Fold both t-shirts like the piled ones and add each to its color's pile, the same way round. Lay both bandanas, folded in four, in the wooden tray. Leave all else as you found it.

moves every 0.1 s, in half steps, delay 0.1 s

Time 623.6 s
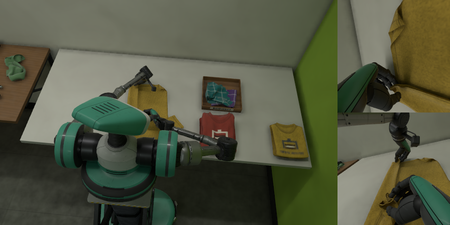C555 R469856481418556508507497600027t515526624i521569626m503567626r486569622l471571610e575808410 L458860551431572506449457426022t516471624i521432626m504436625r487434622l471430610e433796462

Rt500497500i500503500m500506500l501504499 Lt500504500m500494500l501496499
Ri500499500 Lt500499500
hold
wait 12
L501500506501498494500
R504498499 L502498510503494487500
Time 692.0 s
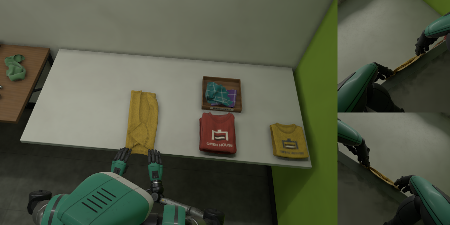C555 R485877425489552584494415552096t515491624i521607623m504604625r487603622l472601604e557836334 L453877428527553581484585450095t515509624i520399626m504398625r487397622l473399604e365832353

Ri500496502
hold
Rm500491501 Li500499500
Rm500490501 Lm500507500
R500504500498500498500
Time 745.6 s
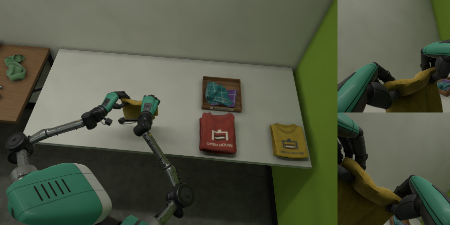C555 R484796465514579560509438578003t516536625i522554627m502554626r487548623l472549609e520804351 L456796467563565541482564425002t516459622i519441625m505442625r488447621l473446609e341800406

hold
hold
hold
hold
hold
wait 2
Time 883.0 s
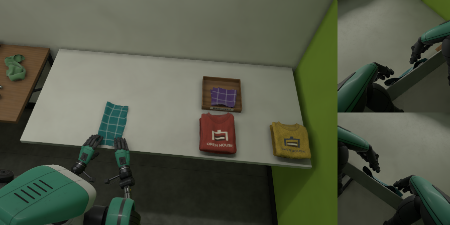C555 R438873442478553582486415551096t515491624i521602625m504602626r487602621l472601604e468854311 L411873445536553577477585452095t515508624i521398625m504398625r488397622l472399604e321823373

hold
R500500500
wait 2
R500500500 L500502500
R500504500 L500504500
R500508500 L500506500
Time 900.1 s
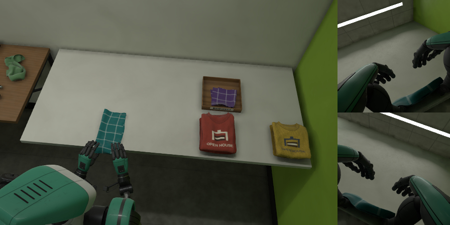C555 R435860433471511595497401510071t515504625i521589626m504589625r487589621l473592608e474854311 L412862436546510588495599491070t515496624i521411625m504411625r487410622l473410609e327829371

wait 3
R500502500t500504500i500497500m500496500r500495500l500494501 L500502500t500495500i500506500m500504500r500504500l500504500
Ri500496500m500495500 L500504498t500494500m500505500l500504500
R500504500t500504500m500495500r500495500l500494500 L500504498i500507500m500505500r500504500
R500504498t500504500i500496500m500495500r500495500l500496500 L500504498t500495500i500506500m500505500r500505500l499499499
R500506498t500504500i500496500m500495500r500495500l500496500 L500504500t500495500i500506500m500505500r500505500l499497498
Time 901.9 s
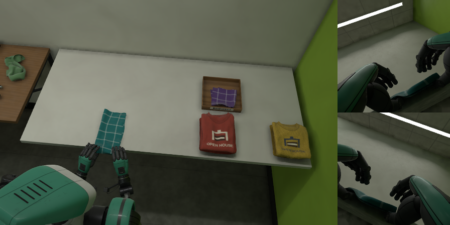C555 R435864433471511595497401510033t515521625i521569626m504568626r487568621l473570609e473854312 L412865435546510588495599491031t515478624i521432625m504432625r488432622l472410609e329830370

R502506498t500505500i500494500m500495500r500495500l500495500 L500506500t500496500i500504500m500505500r500506500
Rt500506500i500494500m500495500r500495500l500495500 L500504500i500504500m500505500r500506500
R500504500t500506500i500493500m500494500r500495500l500495500 L500504498t500496500i500504500m500505500r500506500
R500504500t500506500i500493500m500494500r500495500l500495500 L500504498t499496500i500504500m500505500r500506500
R500506498t500506500i500493500m500494500r500495500l500495500 L500506498t499496500i500504500m500505500r500506500
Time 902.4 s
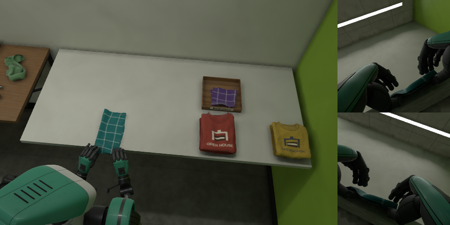C555 R435865433471511595497401510015t515529625i521559626m504559626r487560621l473562609e473854312 L412867435546510588495599491019t516473624i521438625m504440626r488441622l472410609e329831370

R500506498t500506500i500493500m500494500r500495500l500495500 Lt500496500i500504500m500506500r500506499
R500504498t499506500i500493499m500494500r500495500l500495500 L500506498t500496500i500504500m500506500r500506499
R500504500t499506500i500492498m500494500r500495500l500495500 Lt500496500i500504500m500506500r500506500
R500504498t500506499m500494499r500495500l500495500 L500506498t500496500i500504500m500506499
Rt500507499r500495500l500495500 L500502500t500496500i500505500m500506499r500504500
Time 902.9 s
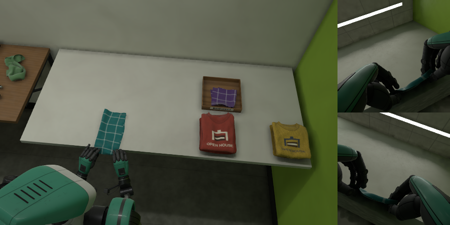C555 R435866432471511595497401510000t515536625i522550626m504551626r487552622l472554609e473854312 L412868435546510588495599491005t515467624i521445625m504449626r488450622l472410609e330831370

Rt501511497i499495498r501496500l500496500 Lt500496500i500505500
Rt503526490i498487495m500493496 Lt500495500i500505500
Rt505539480i497479490m501488493 Lt500495500i500505499
Rt506543476i496476488m501486492 Lt500494500
Lt500493499
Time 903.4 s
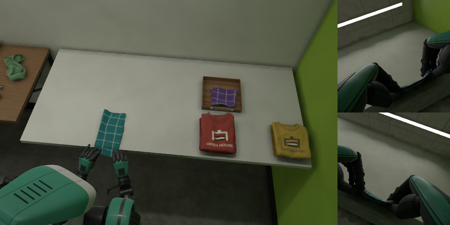C555 R435866432471511595497401510000t515538625i522550626m503550626r488547622l472549609e473854312 L412868435546510588495599491000t515464626i521450626m504452626r488453622l472410609e330832370

R502504502i497476488 Lt502480493i499510496m500505498
Lt504466484i497518492m501510495l500501500
Lt505457476i496524488m502513493l500502501
Lt505458476
Ll500502501
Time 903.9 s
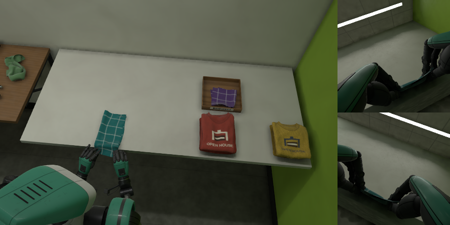C555 R435867432471511595497401510000t515539625i521550625m506550626r488547622l472549609e473854312 L412868435546510588495599491000t514461625i522451625m503453626r488453622l472411609e330832370

Li496523488
Ll501500500
Lm503512493
hold
hold
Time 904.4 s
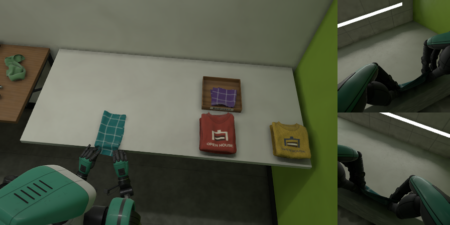C555 R435867432471511595497401510000t515539625i521550625m506550626r488547622l472549609e473854312 L412868435546510588495599491000t513459624i522450625m503452626r488454621l473412610e330832370

hold
hold
hold
hold
Li496525487
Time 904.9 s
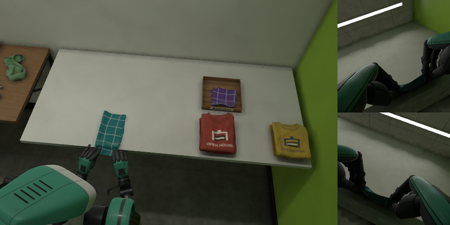C555 R435867432471511595497401510000t515539625i521550625m506550626r488547622l472549609e473854312 L412868435546510588495599491000t513458624i522450626m504452627r488454621l473412610e330832370

hold
hold
Lm502513492
hold
hold
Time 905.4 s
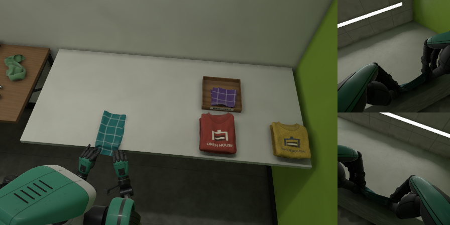C555 R435867432471511595497401510000t515539625i521550625m506550626r488547622l472549609e473854312 L412868435546510588495599491000t513457624i522449626m503452627r488454621l473412610e330832370

hold
hold
hold
hold
hold
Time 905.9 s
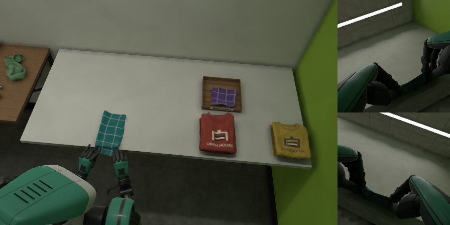C555 R435867432471511595497401510000t515539625i521550626m506550626r488547622l472549609e473854312 L412868435546510588495599491000t513457624i522448626m503451627r488454621l473412610e330832370

hold
hold
hold
hold
hold
hold
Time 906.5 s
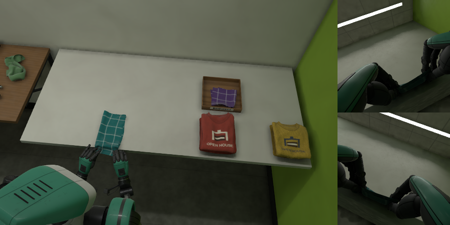C555 R435867432471511595497401510000t515539625i521550626m506550626r488547622l472549609e473854312 L412868435546510588495599491000t513456623i522449626m503451627r488454621l473412610e330832370

hold
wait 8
R503486505498500500500 L499486504498500500500
R502470510496500499500 L500470508494500501500
R503450516494500499500 L499450516493500504500
R504436520489500498500 L500436520491500504500
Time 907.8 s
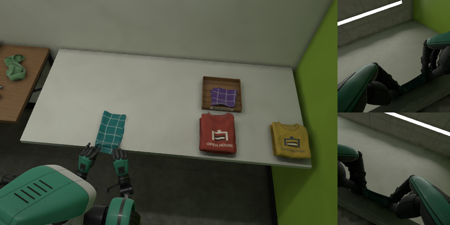C555 R435863434471513595496401512000t515539625i521550626m506550626r488547622l472549609e473854312 L412865436546513588494599488000t513456623i522449626m502451627r488454621l473412610e328830370

R505426523487498499500 L503426522487500505500e458456513
R505426523485498499500 L503426522485500505500e460454513
R506426521484500499500 L503426524482500504500
R506426521482500500500 L503426526482500504500
R507426523480500500500 L505426523480502504500
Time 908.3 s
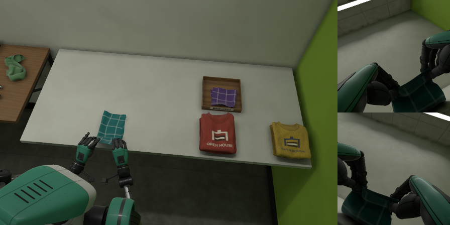C555 R436846439471525592495403525000t515539625i521550626m506550626r488547622l472549609e476853310 L413848442544526586491597476000t513456623i522449626m502451627r488454621l473412610e319820373

R509426525478500501500 L505426523480502502500
R509424525476500503500 L507426525478500501500e480458510
R509424523476500503500 L507426525476500501500
R511424522478500505500 L509426523476500501500
R511424522478500505500 L509426523478500501500
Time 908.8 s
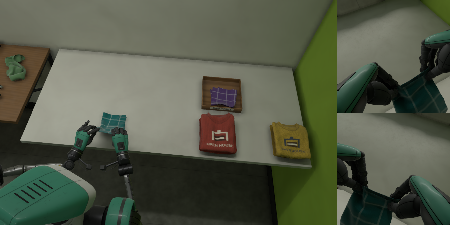C555 R438829445471543585496410544000t515540625i521550626m506550626r488547622l472549609e475854316 L415831448544543579489590457000t513456623i522449626m502450627r488454621l473412610e313811375

R511424524478500503500e508494566 L511426522478500501500e496454519
R513424524478500503500e530486577 L513426524478502503500
R517426525478500503500e553476585 L515426523478502503500
R521426524478500503500e559466588 L519428523478500503500
R523426522480500502500e551462585 L523430520480500502500
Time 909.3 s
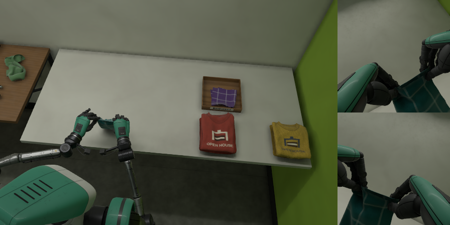C555 R441812452470558576499420560000t515540625i521551626m506550626r488547622l472549609e480851333 L418814454544558569488580441000t513455623i522449626m502450627r488454621l473412610e312799379

R524428519482500502500e533460579 L524430519482500502500
R524430515486498501500e519462570 L524430515486500501500
R523428512488498500500e513460563 L523428514488500502500
R522428508492500502500e512462557 L522430510492500502500
R524428507494500501500 L524428507494500501500
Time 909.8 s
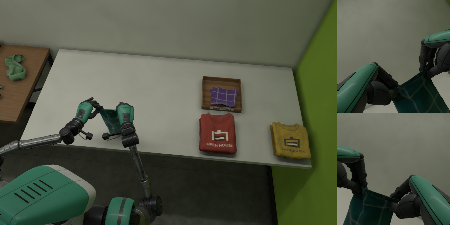C555 R447795456469567567500429571000t515540624i521551626m506550626r488547622l472549609e488841352 L424797458543567561487571431000t512455623i522449626m502450627r488454621l473412610e318787386

R526432505494500501500 L526432505494500499500
R526430505 L525430503
R523438501498500500500 L523440501496500501500
R520446500498500498500 L520446500e525466511
R516458499 L516460499e520472508
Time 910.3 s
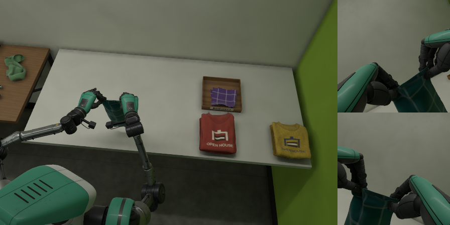C555 R453779457469569565500432573000t515540624i521551626m506550626r488547622l472549609e491831364 L430780459542570558487568428000t512455623i522449626m502450627r488454621l473412610e324778390

R512470500 L512472500e511482504
R506486499 L506486499
R502494500 L502492500
hold
hold
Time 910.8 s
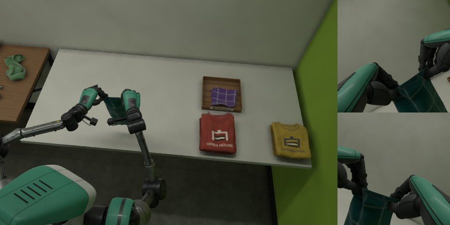C555 R455774457469570564500432574000t515540624i521551626m506550626r488547622l472549609e492827367 L432775459542570558487568428000t512455623i522449626m502450627r488454621l473412610e327774391

hold
hold
hold
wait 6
B502496500
B504490500
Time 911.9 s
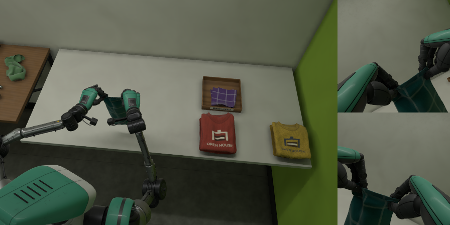C555 R455774457469570564500432574000t515540624i521551626m506550626r488547622l472549609e492827367 L432775459542570558487568428000t512455623i522449626m502450627r488454621l473412610e327774391

B507483500
B510476500
B514468500
B516462500
B518456500
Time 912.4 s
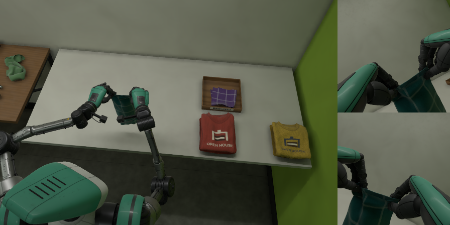C555 R467773461469570565500432574000t515540624i521551626m506550626r488547622l472549609e502827370 L444775463542570558487568428000t512455623i522449626m502450627r488454621l473412610e337774395

B521451500
B523445500
B525441500
B526437500
B528434500
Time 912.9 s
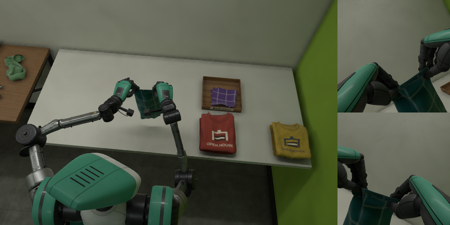C555 R495774470469570564500432574000t515540624i521551626m506550626r488547622l472549609e529827379 L472775472542570558487568428000t512455623i522449626m502450627r488454621l473412610e363774403

B528432500
B529430500
B530429500
B531429500
B530430500
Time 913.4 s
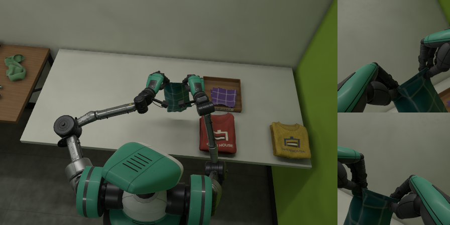C555 R531774481469570564500432574000t515540624i521551626m506550626r488547622l472549609e564827390 L508775484542570558487568428000t512455623i522449626m502450627r488454621l473412610e399774414

B529431500
B528433500
B527436500
B525439500
B524443500
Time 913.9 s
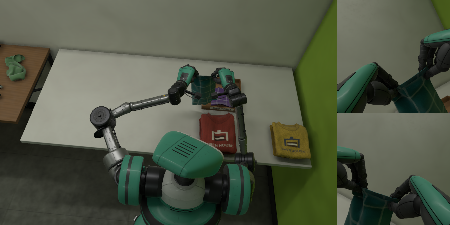C555 R567774493469570564500432574000t515540624i521551626m506550626r488547622l472549609e600827402 L544775495542570558487568428000t512455623i522449626m502450627r488454621l473412610e435774426

B522448500
B520454501
B517460501
B514466500
B511472499
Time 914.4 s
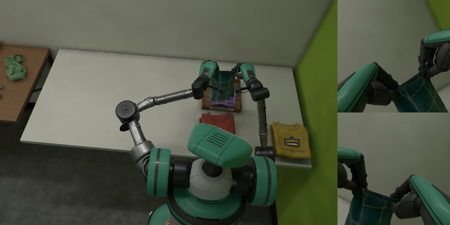C555 R592774501469570564500432574000t515540624i521551626m506550626r488547622l472549609e626827411 L568775503542570558487568428000t512455623i522449626m502450627r488454621l473412610e461774434

B508479500
B506487500
hold
R494498499500500500500
hold
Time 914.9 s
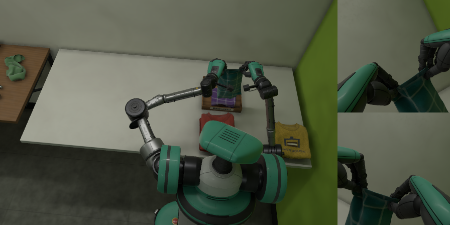C555 R600774504469570564500432574000t515540624i521551626m506550626r488547622l472549609e636827414 L577776506542570558487568428000t512455623i522449626m502450627r488454621l473412610e471774438

hold
hold
hold
hold
R498498498
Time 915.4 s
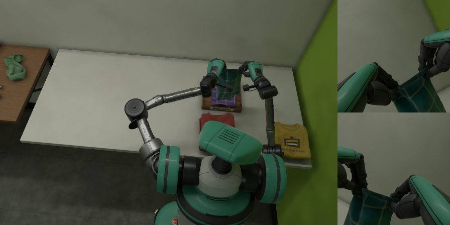C555 R599774504469570564500432574000t515540624i521551626m506550626r488547622l472549609e636827413 L576775506542570558487568428000t512455623i522449626m502450627r488454621l473412610e471774438

hold
hold
hold
hold
hold
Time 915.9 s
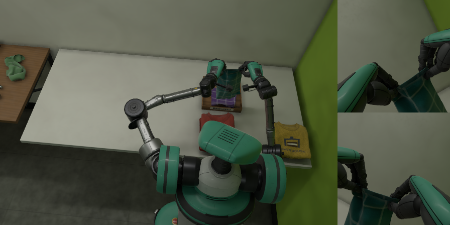C555 R599774503469570564500432574000t515540624i521551626m506550626r488547622l472549609e636827413 L576775506542570558487568428000t512455623i522449626m502450627r488454621l473412610e471774438

hold
hold
hold
hold
hold
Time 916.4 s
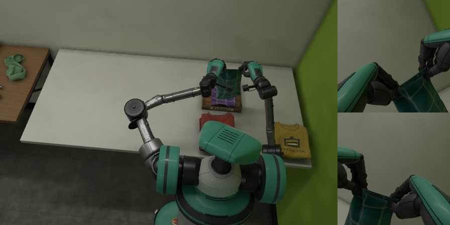C555 R599774503469570564500432574000t515540624i521551626m506550626r488547622l472549609e636827413 L576775506542570558487568428000t512455623i522449626m502450627r488454621l473412610e471774438

hold
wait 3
R502508500 L502508500
R504520501 L502520500
R505534503 L504534501
R507540505 L505540505
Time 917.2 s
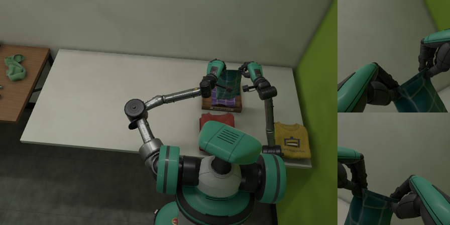C555 R599776503469570564500432574000t515540624i521551626m506550626r488547622l472549609e636828412 L576777506542570558487568428000t512455623i522449626m502450627r488454621l473412610e471775438

R508544509 L506546509
R506544511 L504546511
R505546513 L503544514e502518502
R505546513 L501544514e500516500
R504544518 L501542516
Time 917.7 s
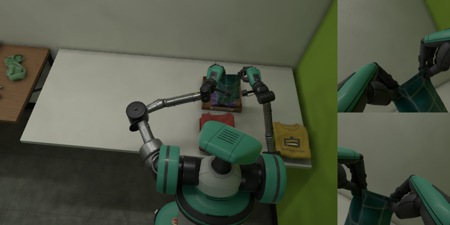C555 R601786506469570564500432574000t515540624i521551626m506550626r488547622l472549609e636834406 L577788508542570558487568428000t512455623i522449626m502450627r488454621l473412610e472781438

R504540520 L502542520
R503540524 L501540524
R504536528 L502538528
R503532532 L503532532
R503528536 L501528536498500500500
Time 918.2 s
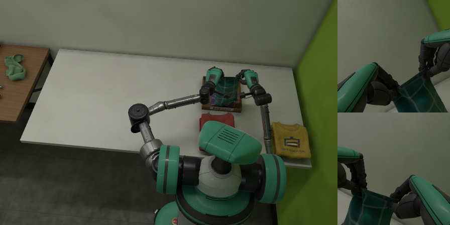C555 R601797511469570564500432574000t515540624i521551626m506550626r488547622l472549609e636836403 L578799513542570558487568428000t512455623i522449626m502450627r488454621l473412610e474786439

R504524538498502500500 L502522540e518502507
R502522540 L503520542498500500500
R502520540498500500500 L502522540498500498500
R504524538498500500500 L504524538
R503528534 L503528536498500500500
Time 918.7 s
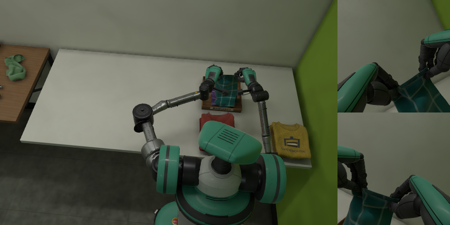C555 R602804521469571563500433575000t515540624i521551626m506550626r488547622l472549609e634834406 L579805523542571556486566427000t512455623i522449626m502450627r488454621l473412610e478789440

R503532532498500500500 L503530534
R503532532 L503532532
R503532532 L503532532
R502532530 L503534532
R502534530 L503532532498500498500e526508505
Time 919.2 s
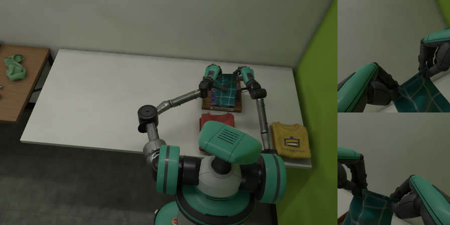C555 R603812530469572562500435576000t515540624i521551626m506550626r488547622l472549609e633832409 L580814532542572556486566426000t512455623i522449626m502450627r488454621l473412610e484793442

R503532532498500500500 L503532532
R501532533 L503530532498500500500
R503532532 L502536530
R503532532498500500500 L503532532498498500500
R503532532 L503532532
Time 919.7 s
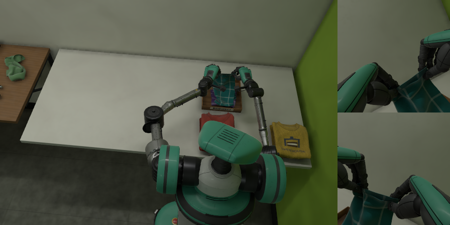C555 R604820539468572561500436576000t515540624i521551626m506550626r488547622l472549609e631830413 L580822541542573554486564425000t512455623i522449626m502450627r488454621l473412610e491795442

R502530530498500500500 L503532532498500500500
R502530528 L502530530498500500500
R501524524498502500500 L503524526
R500518518 L502518518498498500500
R500512512498500500500e504486511 L500512512
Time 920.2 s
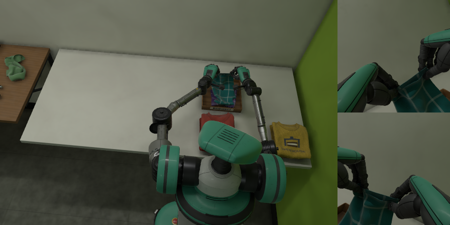C555 R605828546468574560501437578000t515540624i521551626m506550626r488547622l472549609e630825417 L581830549542574553486563424000t512455623i522449626m502450627r488454621l473412610e501798443

R501506506e509488506 L501504506
L500502502500500500500
R500498500 L500498500
hold
hold
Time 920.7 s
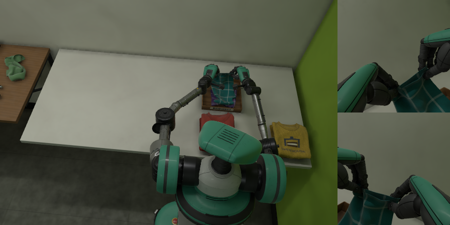C555 R605830548468574559501438578000t515540624i521551626m506550626r488547622l472549609e630823419 L581832550542574553486562423000t512455623i522449626m502450627r488454621l473412610e504799443

hold
R498492492 L498492492
R499484484502500500500 L499482484502500500500
R499474474 L497470474
R499468467502500500500 L497464468502500500500e458482503
R499462465504500499500 L495460464502500500500
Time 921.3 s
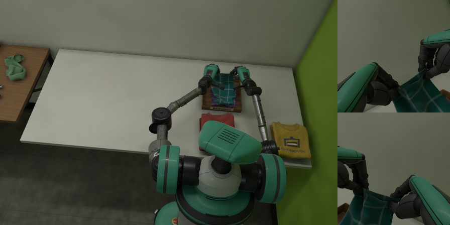C555 R604827545468573560501437578000t515540624i521551626m506550626r488547622l472549609e631825417 L581828547542574553486563424000t512455623i522449626m502450627r488454621l473412610e499798443

R499462465 L497460464502500500500
R499462465502500500500 L497460464502500500500
R497462466 L497460466
R497462466502500500500 L495460466502500500500
R499462465 L497458466
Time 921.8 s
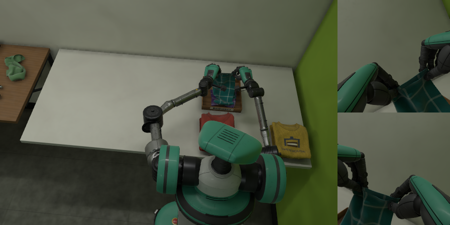C555 R604817536469572562500435576000t515540624i521551626m506550626r488547622l472549609e633830412 L580818538542572555487565425000t512455623i522449626m502450627r488454621l473412610e489794442

R499460465 L497460464502502500500e473478497
R497458464 L497458466
R497460464502500500500 L497460466
R497460466 L497460466500500500500
R497458468 L495458466
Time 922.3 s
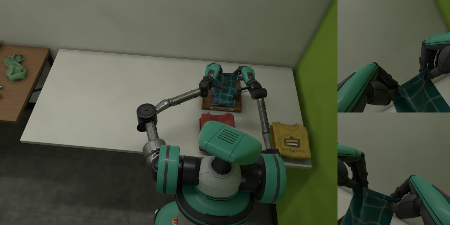C555 R603807527469571563500434575000t515540624i521551626m506550626r488547622l472549609e635832409 L580808529543571556487566426000t512455623i522449626m502450627r488454621l473412610e482789442

R497458468 L497458466502500502500
R498458470502500500500 L498458470
R498454472 L498454472502500500500e485474497
R499452474 L497454474e485472497
R499452474 L496454472502500500500e487474497
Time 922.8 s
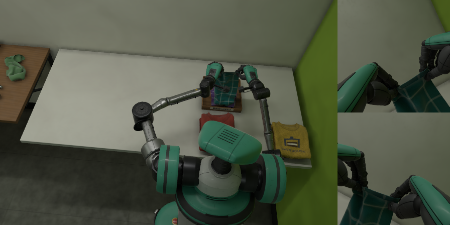C555 R602796519469571564500433574000t515540624i521551626m506550626r488547622l472549609e637832408 L579797521542570557487567427000t512455623i522449626m502450627r488454621l473412610e478785441

R498458470502498502500 L498458470
R497462464 L497462464
R497476456500500500500 L495474456
R498484451 L494486450
R497494447 L493494448
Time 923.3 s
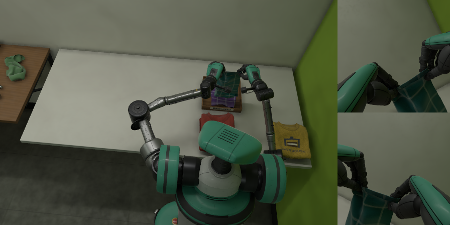C555 R601787510469570564501432574000t515540624i521551626m506550626r488547622l472549609e638831408 L578788512542570558487568427000t512455623i522449626m502450627r488454621l473412610e474780439

R497498447 L495498448e482494492
R497500447 L495500448
R498504449 L496504450
R497518456 L495518456
R499532465 L495530464
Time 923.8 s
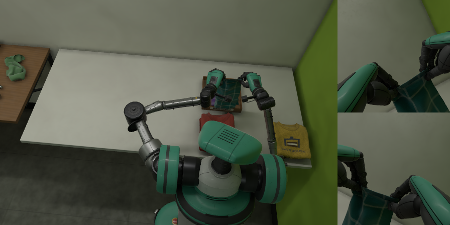C555 R600788497469570564501432574000t515540624i521551626m506550626r488547622l472549609e641835402 L577788499542570558487568427000t512455623i522449626m502450627r488454621l473412610e470780437

R500540480 L497540478
R500540492 L500538490
R502532498 L500532498e498510498
R502524500 L498524500
hold
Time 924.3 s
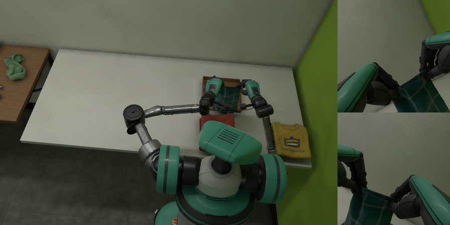C555 R600796493469570564500433574000t515540624i521551626m506550626r488547622l472549609e641840393 L576797495542570557487567427000t512455623i522449626m502450627r488454621l473412610e468784436

hold
hold
hold
hold
hold
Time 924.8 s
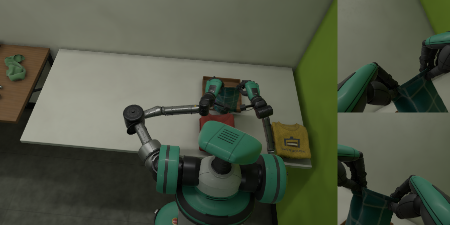C555 R600797493469570564500433574000t515540624i521551626m506550626r488547622l472549609e641841392 L576798495542570557487567427000t512455623i522449626m502450627r488454621l473412610e468785436

hold
hold
hold
hold
hold
